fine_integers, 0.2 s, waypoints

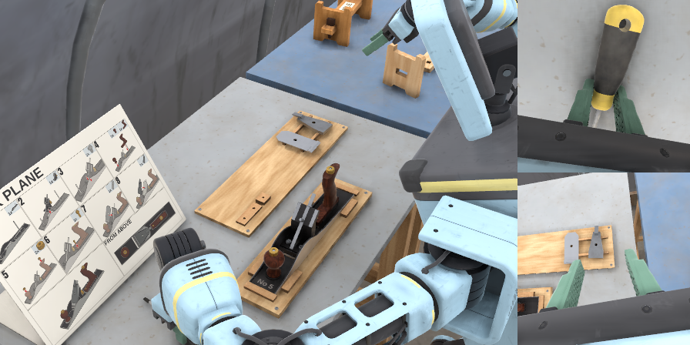R 479 -359 267, 66 8 -75, 12 -99 0, 52. L 469 417 23, -1 0 -100, 16 99 0, 26. Base. Camera -51 990 1025, 42 -65 -63, -84 -54 0
47946,-35883,26668,-28955,-1764,-11005,5207,46938,41671,2281,-2589,-31189,-8,2551,0,0,0

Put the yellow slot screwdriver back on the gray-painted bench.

47910,-35937,26693,-28906,-1828,-11026,5207,46938,41671,1681,-2579,-31217,-15,35,11,43,-2
